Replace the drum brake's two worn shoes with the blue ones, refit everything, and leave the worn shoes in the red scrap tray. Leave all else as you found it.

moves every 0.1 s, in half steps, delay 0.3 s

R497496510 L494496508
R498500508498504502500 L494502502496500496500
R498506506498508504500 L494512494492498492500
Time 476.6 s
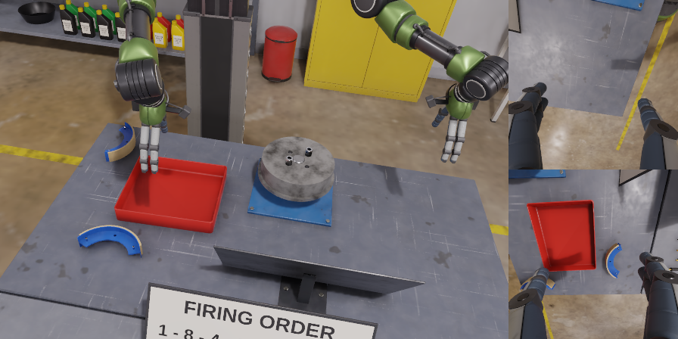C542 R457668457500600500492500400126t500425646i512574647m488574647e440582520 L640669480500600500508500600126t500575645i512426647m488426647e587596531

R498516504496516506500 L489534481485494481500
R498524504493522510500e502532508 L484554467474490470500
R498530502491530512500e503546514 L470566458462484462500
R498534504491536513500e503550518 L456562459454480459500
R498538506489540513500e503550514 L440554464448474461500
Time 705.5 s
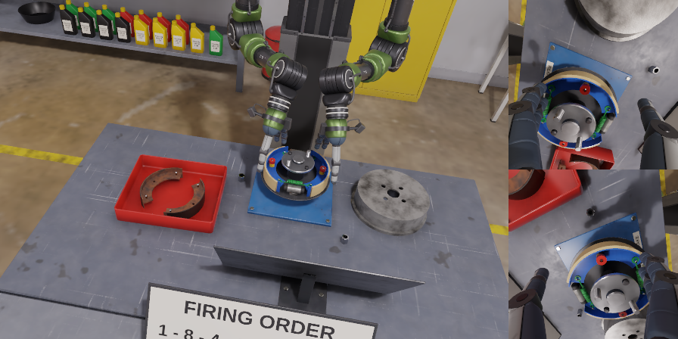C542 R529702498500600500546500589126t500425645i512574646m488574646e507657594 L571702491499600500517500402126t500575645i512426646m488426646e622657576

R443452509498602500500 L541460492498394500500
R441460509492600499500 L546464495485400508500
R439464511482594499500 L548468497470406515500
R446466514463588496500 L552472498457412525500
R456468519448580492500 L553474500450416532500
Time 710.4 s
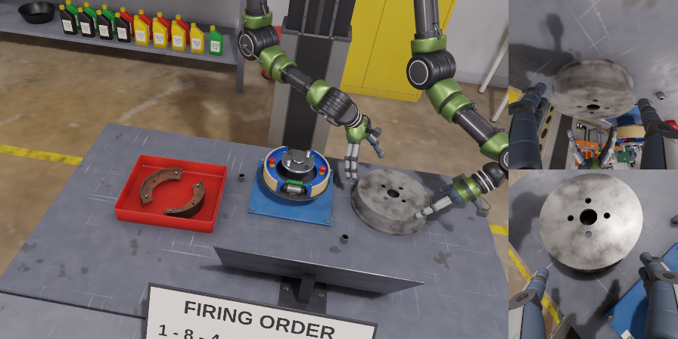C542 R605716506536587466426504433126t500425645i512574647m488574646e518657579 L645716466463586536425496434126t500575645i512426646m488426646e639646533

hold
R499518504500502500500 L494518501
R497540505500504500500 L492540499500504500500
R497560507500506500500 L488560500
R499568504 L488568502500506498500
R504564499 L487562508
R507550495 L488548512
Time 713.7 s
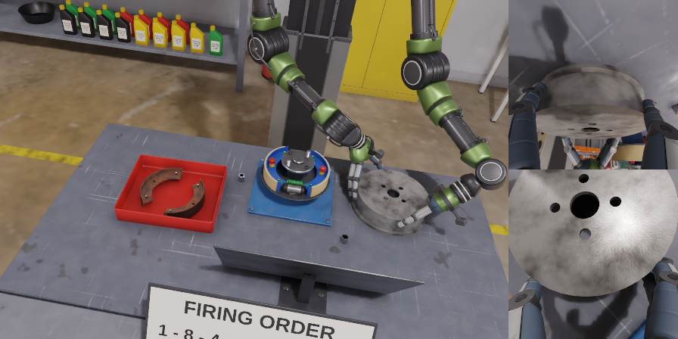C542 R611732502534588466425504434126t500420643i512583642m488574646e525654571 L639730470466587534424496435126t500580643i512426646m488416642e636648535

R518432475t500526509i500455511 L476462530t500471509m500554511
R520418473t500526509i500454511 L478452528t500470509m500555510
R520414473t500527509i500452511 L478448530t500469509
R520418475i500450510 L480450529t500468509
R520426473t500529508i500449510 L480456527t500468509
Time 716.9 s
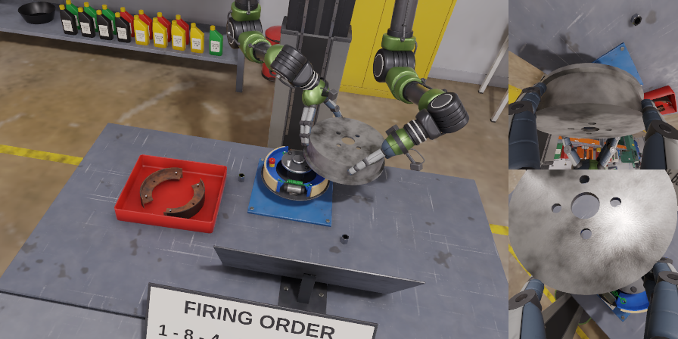C542 R566689509533588466423504436126t500422644i512582643m488574646e506657598 L593687477466587536422496437126t500578644i512426646m488416642e620656553

R422492494494506499500 L393502539
R434508492 L404518537502504502500
R452526489 L421538536
R474538486 L442550533
R491540481494504499500 L462552530
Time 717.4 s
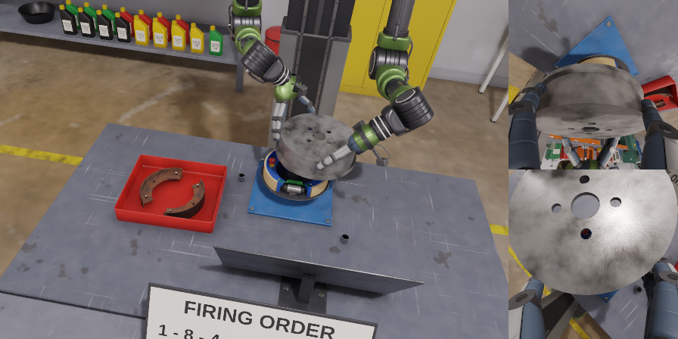C542 R546689513533588465422504438126t500422644i512583643m488574646e508656606 L573688480467587537421496439126t500578644i512426646m488416642e616656555

R505528479 L476540528
R511510478 L482524529m500556511
L484508529
R512484476
hold
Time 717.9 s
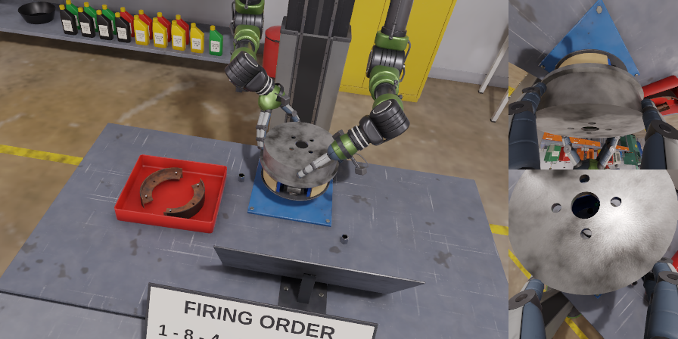C542 R538699514532588465421505439126t500422644i512583643m488574646e511655610 L564698481468587537421496439126t500578644i512426646m488416642e615656556

hold
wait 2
R511488478 L484502527
R511496478 L484510529
R509502480 L484516529
R509504480 L484518529
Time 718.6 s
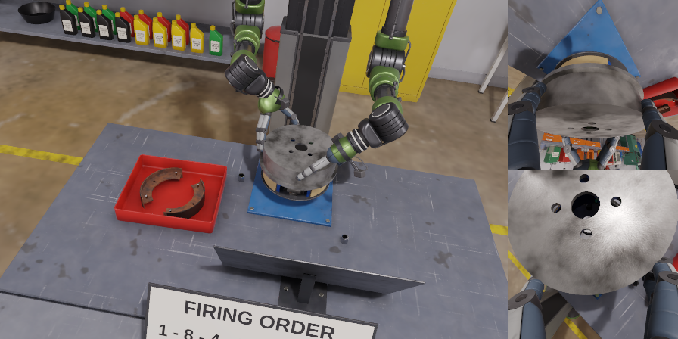C542 R538701514532588465421504439126t500422644i512583643m488574646e511655610 L564699481468587537421496439126t500578644i512426646m488416642e615656556

R511502478 L484516527
R511502478 L486514526
R510496476 L486508524
L486502524
hold
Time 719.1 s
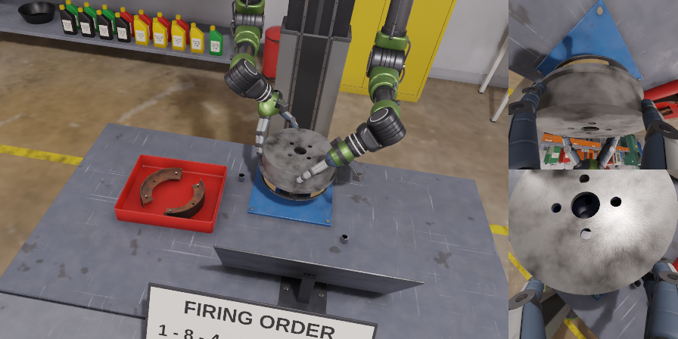C542 R538705515532588465421504439126t500422644i512583643m488574646e511655610 L564703481468587537421496439126t500578644i512426646m488416642e615656556

L486496526
hold
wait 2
R512486476 L486500526
R512494476 L486508526
R512500476 L486514526
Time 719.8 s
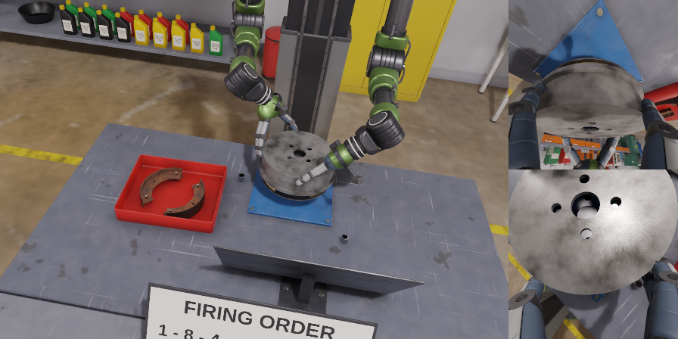C542 R538707515532588465421504439126t500422644i512583643m488574646e511655610 L564705481468587537421496439126t500578644i512426646m488416642e615656557

R510502476 L486516526
R510502476 L486518526
R510504476 L486518526
R512504476 L486518526
R512502474 L486516526
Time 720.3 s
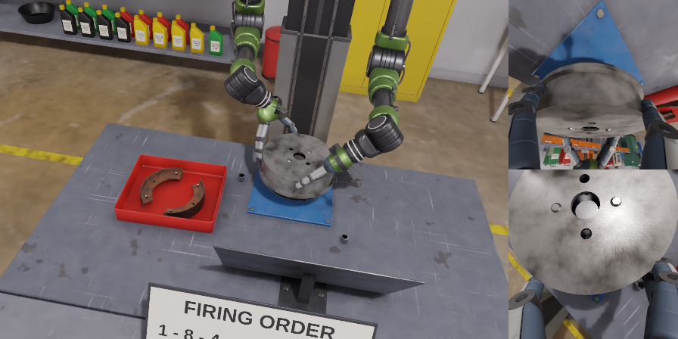C542 R538710515532588465421504439126t500422644i512583643m488574646e511655610 L564709481468587537421496439126t500578644i512426646m488416642e615656556

R512496474 L486510526
L486508526
R512492474496502499500
hold
hold
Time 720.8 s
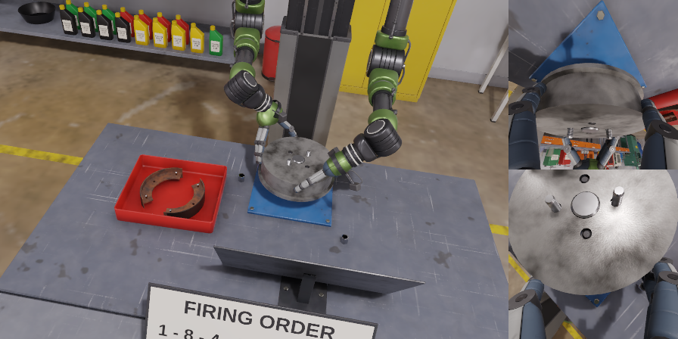C542 R538713515533588464421504439126t500422644i512583643m488574646e511655610 L564712481467587537421496439126t500578644i512426646m488416642e615656556

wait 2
R502492488 L496508515
R490492502 L506508501
R482492515 L515506490
R477490524t500535508 L520502483
R479470523t500530506 L518482483
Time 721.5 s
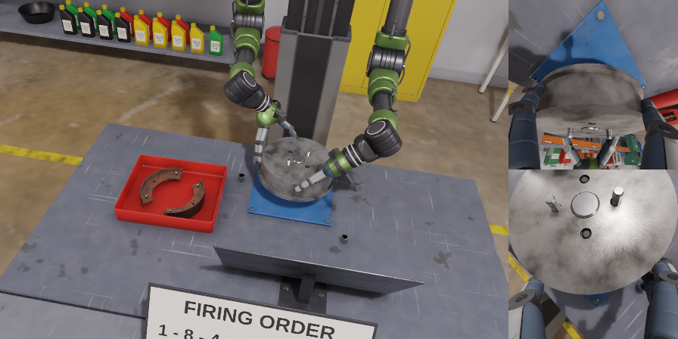C542 R538713515533587464421504439126t500422644i512582643m488574646e511655609 L564712481467587537421496439126t500578644i512426646m488416642e615656555

R482444517500504500500t500522504i500461504 L514458484500502500500t500479503
R483424507510518497500t500510501i500472501 L513432478492510501500t500490501m500531502
R479420497521536493500t500494497i500499499m500495500 L517418467482522501500t500506497i500505500m500505500
R473440484531556489500t500492494i500521496m500487501 L527434451467540499500t500510494i500512500m500482496
R466468479541572490500t500491494i500531494m500488500 L537464436457558495500t500509494i500512500m500471494
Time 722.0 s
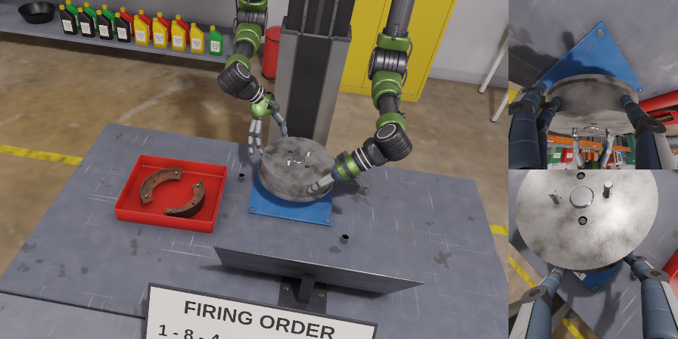C542 R532708519532587463420504441094t500451652i512549653m488574646e513654614 L569709476468587538420496441094t500548652i512426646m488448653e615655551

R464488475543582491500t500498496i500522495m500489500 L543490425452570491500t500502496i500511500m500477494
R462494476542586494500t500505498i500511496m500490499 L545504422451574487500t500494498i500511500
R462498477538588496500t500509499m500489499 L543528425455574485500t500490499i500511500
R464498479536588498500t500511500m500489500 L540554431459572482500t500489500i500511500
R464502479535590501500t500512500m500487500 L530584447469558483500t500488500i500511500
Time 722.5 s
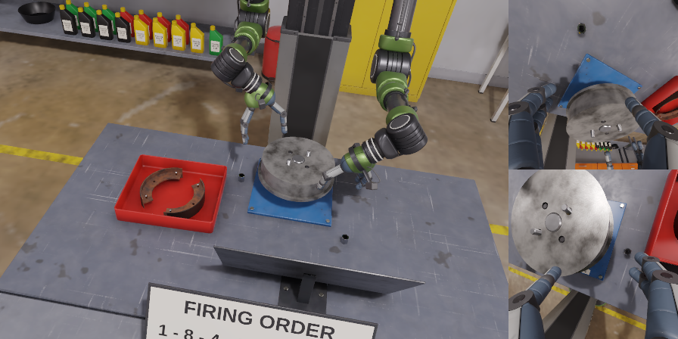C542 R526699516523594474403520486103t500444646i512569648m488559647e515654612 L576700464482596522404487476103t500556646i512441647m488430648e615653542

R464510477531590503500t500512500m500487500 L521600464480540487500t500488500i500512500
R464530475527592506500t500512500m500488500 L513594480489524492500t500488500i500512500
R464550475526590508500t500512500m500488500 L509574491493514495500t500488500i500512500
R470580478520578509500t500512500m500488500 L505542495t500489500i500512500
R475600484516562510500t500506500m500488500 Lt500495500i500512500
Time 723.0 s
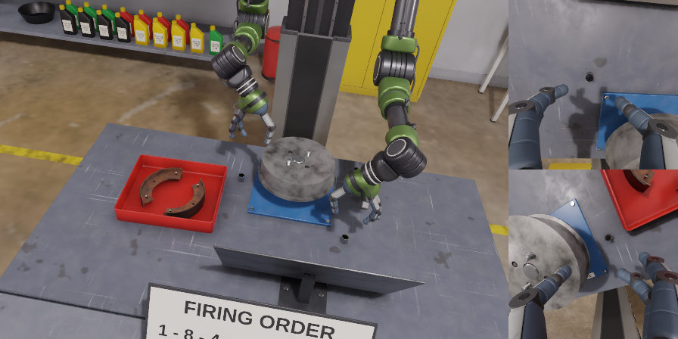C542 R518700511512599488414516548081t500460646i512572646m488542646e514655611 L583712451498600504402497519081t500540646i512456647m488428647e613648531

R484598490509544509500t500505500m500495500 Li500501500m500502501
R490578498505528507500t500502500m500495500 Lt500482494i500513497m500519504
R496546501503514504500t500518494i500483504m500488497 Lt500498500i500504500m500503500
R498522500500506502500t500501500i500496500m500498500 Li500503500m500507498
Ri500491499 Lm500505497
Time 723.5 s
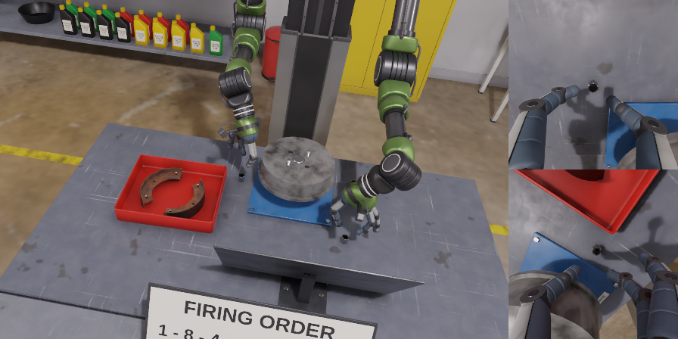C542 R511718506502600500452501588058t500474646i512572646m488526647e512655608 L584722449500600501403500525059t500527645i512472647m488429647e613646528

Rt500492502i500494498 Lm500508499
R500500502i500491499 Lm500511499
Ri500489499 Lm500512500
Ri500488500 Lm500512500
Ri500488500 Lm500513500
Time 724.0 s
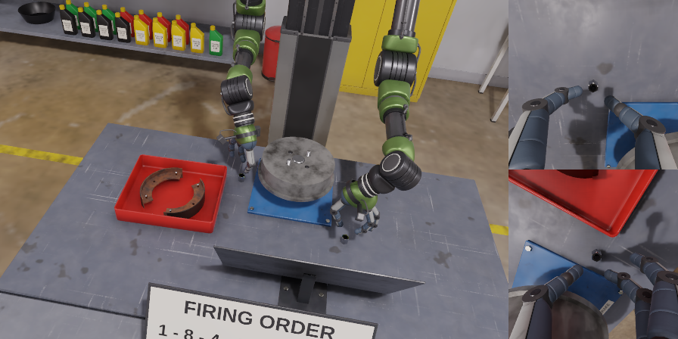C542 R511723506500600500456500590048t500476645i512559647m488523646e511656607 L584722449500600501403500525048t500525646i512476646m488443647e613646528

Ri500487500 Lm500512500
Ri500488500 Lm500512500
Ri500488500 Lm500512500
Ri500488500 Lm500512500
Ri500488500 Lt500485495i500511497m500510498
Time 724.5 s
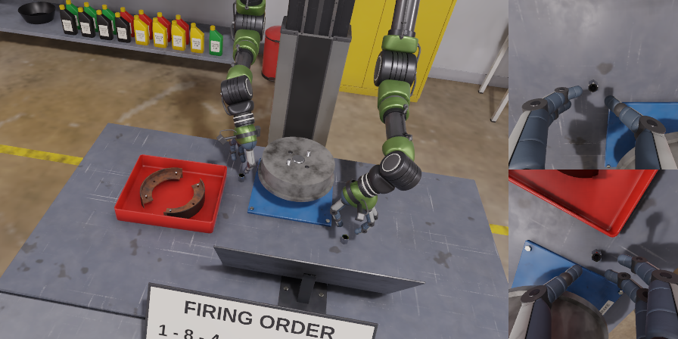C542 R511723506500600500456500590040t500475645i512541646m488524646e511656607 L584722449500600501403500525039t500525646i512476646m488462646e613646528

Rt500516495i500489498m500488497 Lt500470487i500523492m500519494
Rt500499500i500498500m500501500 Lt500501500i500500501m500502500
Rt500496501i500499501m500502501 L502500502t500514504i500490503
Ri500500501
hold
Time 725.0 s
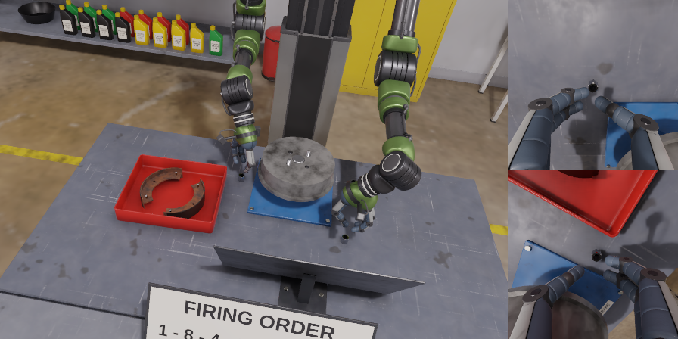C542 R511723506500600500456500590028t500479644i512525646m488521646e511656607 L584722449500600501403500525011t500511641i512486644m488479644e613646528

Rm500501500 Lt500503501m500499501
hold
hold
R499518506 L496518503
R499540508 L494538503
R500556510 L495556505
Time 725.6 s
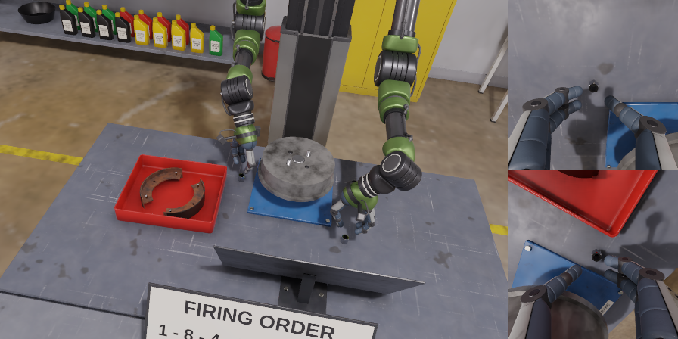C542 R511723506500600500456500590032t500475645i512524647m488523647e511656607 L584723449500600501403500525032t500525645i512477647m488476647e613646528

R501558506 L497558505
R501550504 L499550504
R500536502 L498536502
R500520502 L500520502
hold
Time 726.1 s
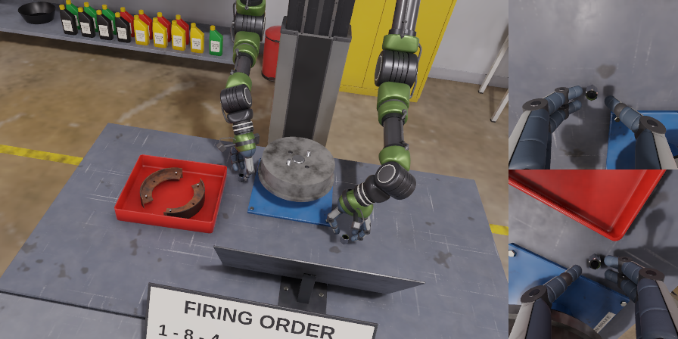C542 R511732507500600501456500590032t500475645i512524647m488524647e511656607 L584732450500600502403500525032t500525645i512476647m488476647e612645525

R501502504
Rt500504500i500496500m500496500 Lt500496500i500504500m500505500
Rt500505500i500495500m500495500 Lt500495500i500505500
Rt500505500i500495500m500495500 Lt500495500i500505500m500506500
Rt500505500i500495500m500495500 Lt500495500i500505500m500506500
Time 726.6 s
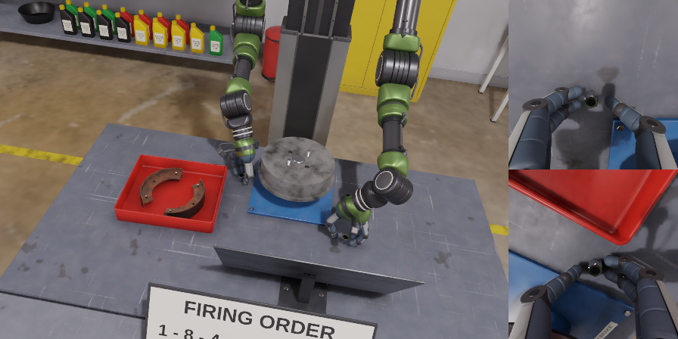C542 R511736507500600500456500590032t500475645i512524647m488524647e511656606 L583736450500600501403500525032t500525645i512477647m488476647e612643522

Rt500505500i500495500m500495500 Lt500495500i500505500m500506500
Rt500505500i500495500m500495500 Lt500495500i500505500m500506500
Rt500505500i500495500m500495500 Lt500495500i500505500m500506500
Rt500502500i500494500m500495500 Lt500499500i500505500m500501500
Rt500502499i500498499m500498499 Lt500497499i500502499m500503499
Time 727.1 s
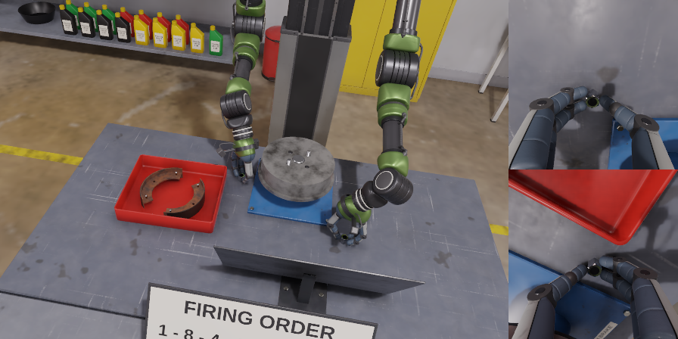C542 R511736507500600500456500590016t500483645i512517647m488516647e511656606 L584736450500600501403500525016t500517645i512484647m488485647e612643522

Rt500507497i500495498m500495498 Lt500492496i500505497m500507497
Rt500513494i500492496m500492496 Lt500488495i500507496m500509496
Rt500513494i500490496m500491496 Lt500491497i500506498m500507497
Lm500508497
Rt500511496i500489496 Lt500492497i500506498
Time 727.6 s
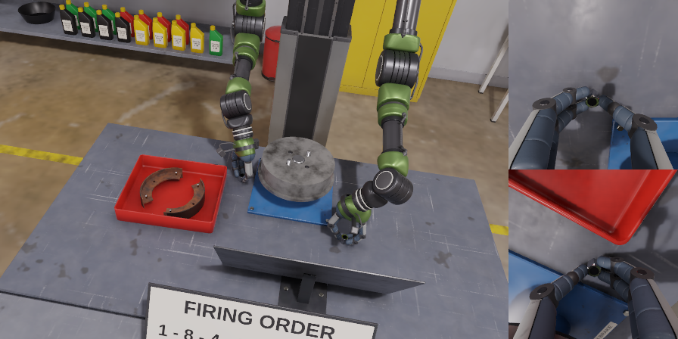C542 R511736508500600500456500590011t500485645i512514647m488513647e511656606 L584736450500600501403500525011t500515645i512487646m488487647e612643522

hold
hold
R500480502 L500480502t500491497i500507498
R500456502 L500456502m500509497
R504424499500498500500 L499426506i500507497
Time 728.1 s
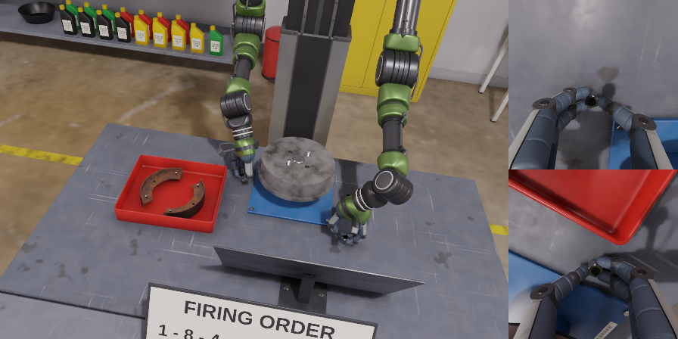C542 R511736507500600500456500590009t500487644i512514647m488512646e511656606 L584736450500600501403500525010t500514645i512487646m488487647e612643522

R508398497500496500500 L500404514t500491496m500509496
R515372494500492500500 L499382522500498500500i500508497
R523356492500488500500 L501368530500496500500t500489495m500510496
R542356483500478500500 L501364546500494500500i500509497
R563366472500466500500 L502370566500494500500
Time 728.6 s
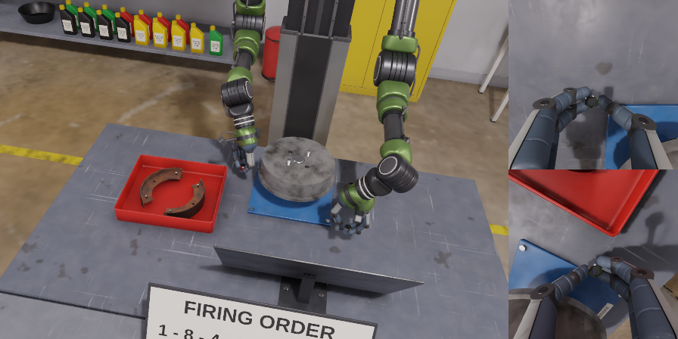C542 R511725507500600500455500590009t500487644i512514647m488512646e511655608 L583725450500600501403500525009t500514645i512487646m488488647e612646528

R591390460502452500500 L504392594500492500500
R612416450502440500500 L506414616502490500500
R623450447502434500500 L504434633502486500500
R618480450500438498500 L505448641502486500500
R588514464500454498500 L505464641502486500500
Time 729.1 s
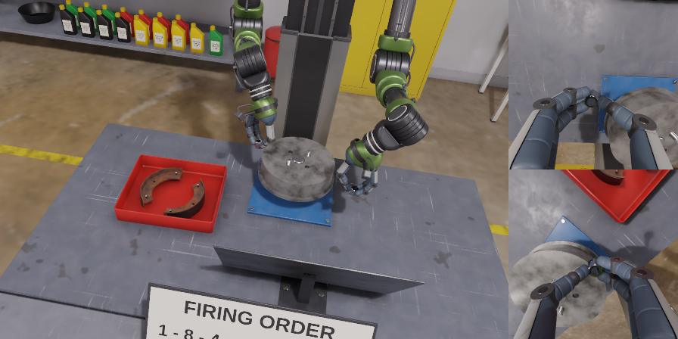C542 R521697502500600500439500580009t500487644i512514647m488512646e509657601 L584698461500600500402500521009t500514644i512487646m488488647e614652542

R552536480500472498500 L504480633502488500500
R521536493 L502500607502490500500
L502514577500492500500
L501518544
L499512520
